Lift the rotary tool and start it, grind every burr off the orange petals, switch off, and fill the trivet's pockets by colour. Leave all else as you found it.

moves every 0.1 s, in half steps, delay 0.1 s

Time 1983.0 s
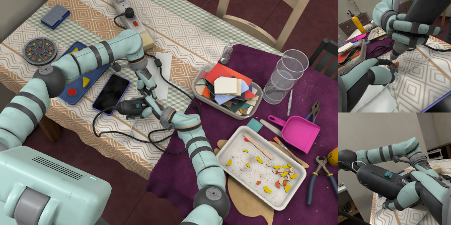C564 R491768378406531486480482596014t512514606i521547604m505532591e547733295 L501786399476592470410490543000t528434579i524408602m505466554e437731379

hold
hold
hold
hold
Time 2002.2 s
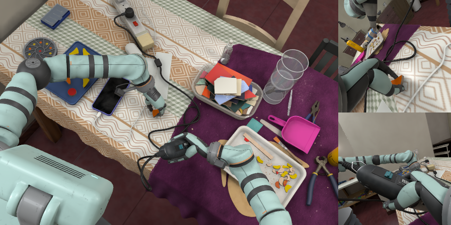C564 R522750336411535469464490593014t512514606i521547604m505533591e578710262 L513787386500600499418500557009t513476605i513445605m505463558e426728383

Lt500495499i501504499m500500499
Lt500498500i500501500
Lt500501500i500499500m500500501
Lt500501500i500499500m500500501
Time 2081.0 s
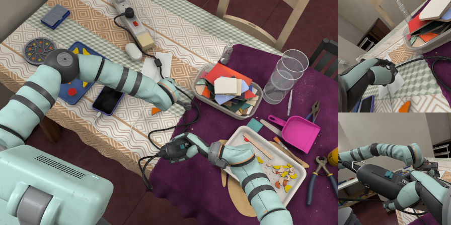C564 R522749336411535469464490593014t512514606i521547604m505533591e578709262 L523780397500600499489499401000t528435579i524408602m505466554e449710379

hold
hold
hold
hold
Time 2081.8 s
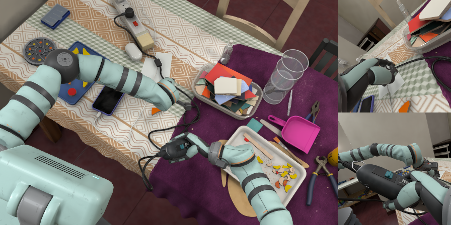C564 R522749336411535469464490593014t512514606i521547604m505533591e578709262 L523780397500600499489499401000t528435579i524408602m505466554e449710379

Lt493549527i492502502m501499506
Lt488559520i492503501m501499506
Lt488555507i494503501
Lt491535497m500498504
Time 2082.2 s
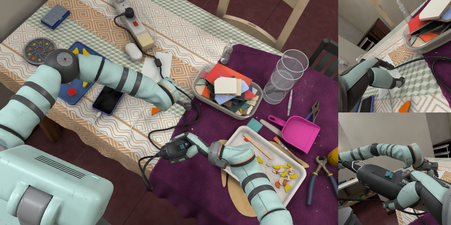C564 R522749336411535469464490593014t512514606i521547604m505533591e578709262 L523780397500600499489499401025t522475606i517410604m505466559e449710379

Lt495519496
hold
L497496497t499496501i499502501
L491498489500492500500t499488501i499508501
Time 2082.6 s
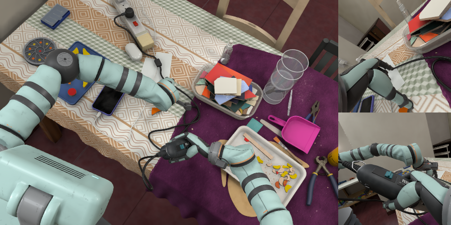C564 R522749336411535469464490593014t512514606i521547604m505533591e578709262 L523780397500600499489499401060t513510603i513411604m505464563e449710379

L482500481500482500500t500485501i500511501
L468502469501470502500t500489500i500512501e513490494
L458504460501460502500t500491499i500513500
L462502464500464500500t500489500i500512500
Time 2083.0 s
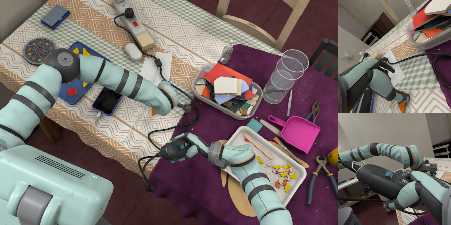C564 R522750336411535469464490593014t512514606i521547604m505533591e578709262 L518781392500600500506500400038t513495605i513424605m505464563e451707378

L472500474500474500500t500487500i500511500
L484500485500486500500t500489500i500511500
Lt500494499i500508499m500500499
Lt500502500i500502500
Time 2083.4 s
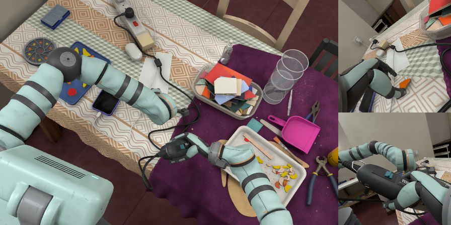C564 R522749336411535469464490593014t512514606i521547604m505533591e578709262 L514781388500600500522500403018t513481605i513439605m505464563e452706377

Lt500499500i500502500
Lt501490498i501511498
L497502500t500498500i500502500m500500501
L497510500t500493499i500507499m500499500
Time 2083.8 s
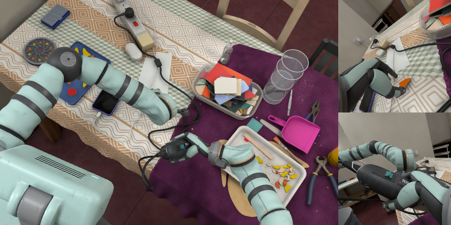C564 R522749336411535469464490593014t512514606i521547604m505533591e578709262 L514782388500600500522500402009t513477604i513446604m505464562e452707377

L496516498t499503501i499496501m500500501
L496520498
L497516500
L497508500501500502500
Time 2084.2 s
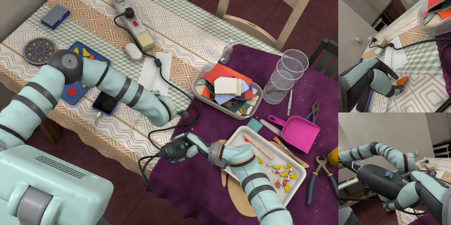C564 R522749336411535469464490593014t512514606i521547604m505533591e578709262 L513785388500600500522500402011t513477604i513444605m505464563e452709377

L497502500i500499500
L497500497
L497498497
hold
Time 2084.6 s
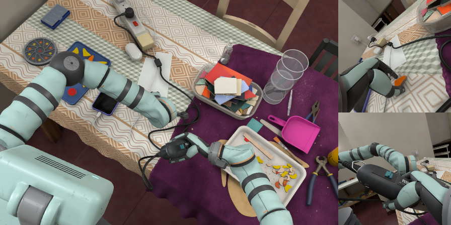C564 R522749336411535469464490593014t512514606i521547604m505533591e578709262 L513787388499600500522500402013t512479605i513443605m505464563e453710377

hold
hold
Lt500496500i500503500
Lt500494500i500505500
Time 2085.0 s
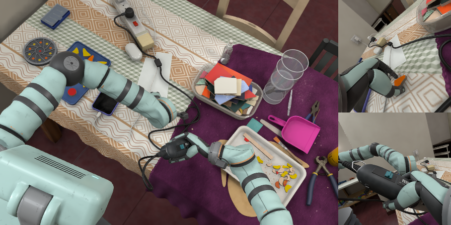C564 R522749336411535469464490593014t512514606i521547604m505533591e578709262 L513787388499600500522500402013t512479605i513443605m505464563e453710377

Li500505500
Lt500495500i500505500
Lt500497499i500503499m500500499
Lt501496499i501504499m500500498
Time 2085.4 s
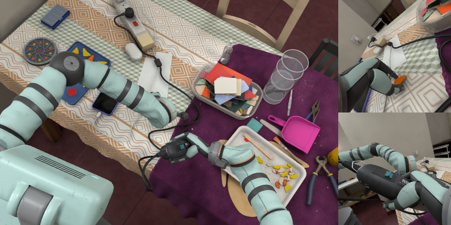C564 R522749336411535469464490593014t512514606i521547604m505533591e578709262 L513787388499600500522500402008t512475605i513446606m505464563e453710377

Lt501494498i501506498m500500497
hold
Lt500494499m500500497
hold
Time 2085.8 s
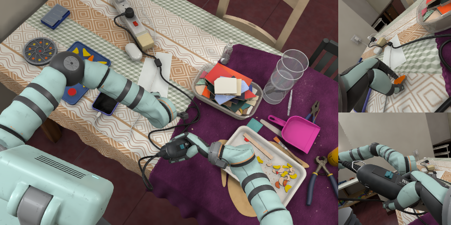C564 R522749336411535469464490593014t512514606i521547604m505533591e578709262 L513787388499600500522500402006t513474604i513447605m505464560e453710377

Li501506499m500500498
Lm500500498
hold
hold
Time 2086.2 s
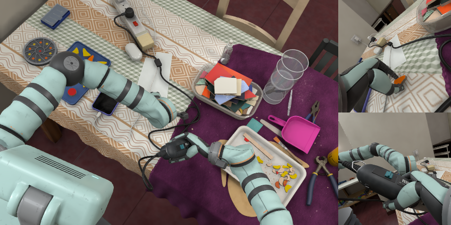C564 R522749336411535469464490593014t512514606i521547604m505533591e578709262 L513787388499600500522500402007t512474605i513447606m506463557e453710377

L499494498500506500500
L499494498499514498500
L497494497499532498500
L497496497500548500500
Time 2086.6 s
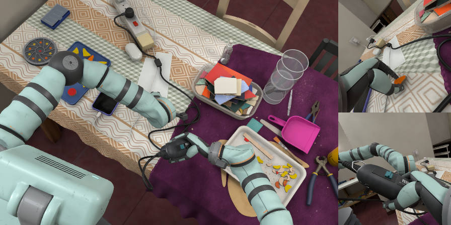C564 R523750336411535469464490593014t512514606i521547604m505533591e578709262 L514787388500600499514500401007t512474605i513447606m506463557e449710378

L497496497500556500500
L497496497499558498500
L497496497499560498500
L497496497499560498500e456500513
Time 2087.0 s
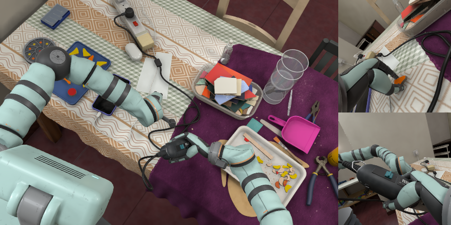C564 R522749336411535469464490593014t512514606i521547604m505533591e578709262 L513787387499600500477499403007t512474605i513447606m506463557e442711382

L497496497500560500500
L497496497500560500500
L497498497499560498500
L497498497499562498500e473492505
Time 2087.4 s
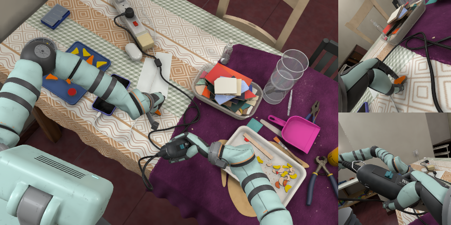C564 R522749336411535469464490593014t512514606i521547604m505533591e578709262 L513787387499600500436499423007t512474605i513447606m506463557e432710384

L500496497499562498500
L500496497499560498500t501493498
L499498496500560500500
L498498494500562500500
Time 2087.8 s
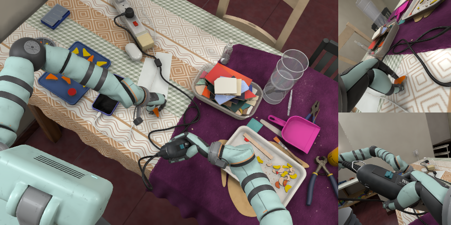C564 R522749336411535469464490593014t512514606i521547604m505533591e578709262 L514787387499600499409499460006t512474605i513447606m506463557e427708385

L497496497500560500500
L500496497500558500500
L502496496500558500500
L499498493499556498500
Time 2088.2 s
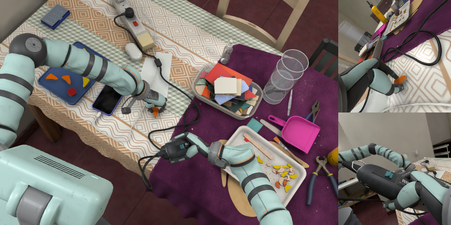C564 R522749336411535469464490593014t512514606i521547604m505533591e578709262 L514787387499600500400499503006t513474605i513447606m506463557e428704385

L498498494497540497500
L498498494499524498500
hold
L497498497502504499500
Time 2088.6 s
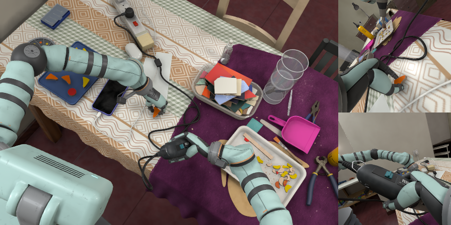C564 R522749336411535469464490593014t512514606i521547604m505533591e578709262 L514787386500600499406500534006t513474605i513447606m506463557e426715385

hold
L497498497500500500500
Lt501495499i500505499
Lt500498500i500502500
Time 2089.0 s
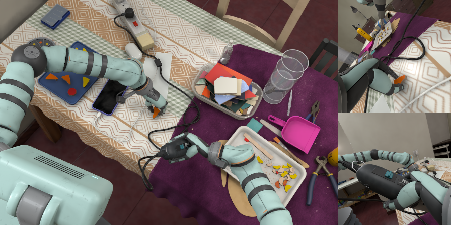C564 R522749336411535469464490593014t512514606i521547604m505533591e578709262 L514787386500600499406500535006t513474605i513447606m506463557e426715385

Lt500501500i500499500
Lt500501500
L499498498t500502500i500498500
Lt500502500i500497500
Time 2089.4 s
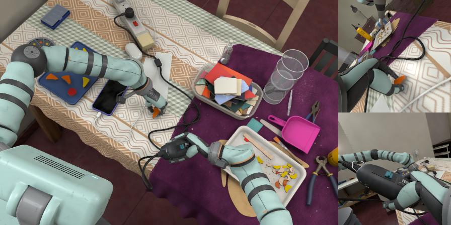C564 R522749336411535469464490593014t512514606i521547604m505533591e578709262 L514787386500600499406500535008t512475605i513446606m506463557e426715385

Lt500505500i500494500m500500501
Li500493500m500500502
Lt501504499i500494499m500500504
Lt500503499m500500504
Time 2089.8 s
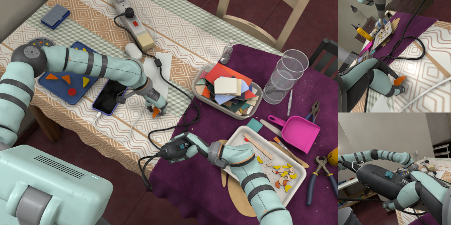C564 R522749336411535469464490593014t512514606i521547604m505533591e578709262 L514787386500600499406500535015t512479605i513441606m506463558e426715385

hold
Lt500501500i499501500m500500502
Lt500498500i500500501
Lt501488498i501510498m500500499
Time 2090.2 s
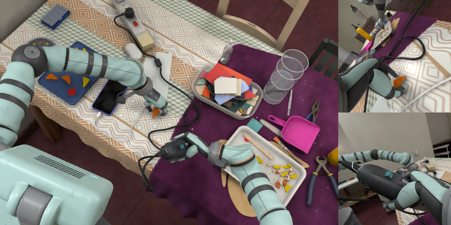C564 R522749336411535469464490593014t512514606i521547604m505533591e578709262 L514787386500600499406500535018t513482604i513439605m506464562e426715385

Lt502477493i503521494m500500497
Lt502478493i503522493
Lt500509502i499494502m500500502
Lt499512502i498491502
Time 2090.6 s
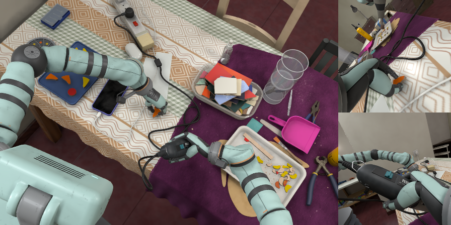C564 R522749336411535469464490593014t512514606i521547604m505533591e578709262 L514787386500600499406500535003t513471602i514447603m506464560e426715385

L499488498t500513502i498491502
L499478498t500505501i499496501
L497472497t500500501i500501500
L497474497t500498500
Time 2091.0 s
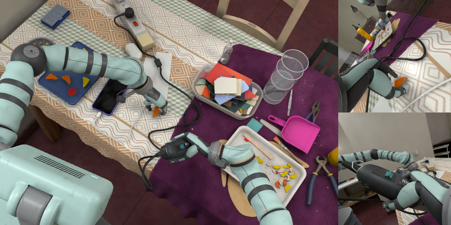C564 R522749336411535469464490593014t512514606i521547604m505533591e578709262 L514786386500600499406500535020t513483605i512439606m506464562e426714385

L499484498t500498500
L500492497
hold
hold
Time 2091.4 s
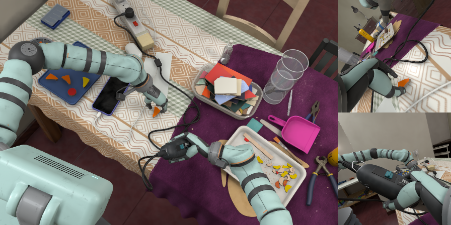C564 R522749336411535469464490593014t512514606i521547604m505533591e578709262 L514782386500600499406500535017t513481605i513440606m506464562e425712385

hold
Lt510495500i500494500m499500503
Lt532480494i500473497m498492524
Lt542464482i502455488m497458542
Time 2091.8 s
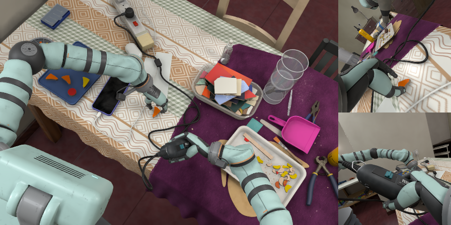C564 R522749336411535469464490593014t512514606i521547604m505533591e578709262 L514782386500600499406500535016t519479605i513437606m505464565e425712385

Lt532451468i507451479m497421527
Lt504449462i507469482m500421501
Lt490463472i507484487m502450484
Lt492483485i505493493m502483489
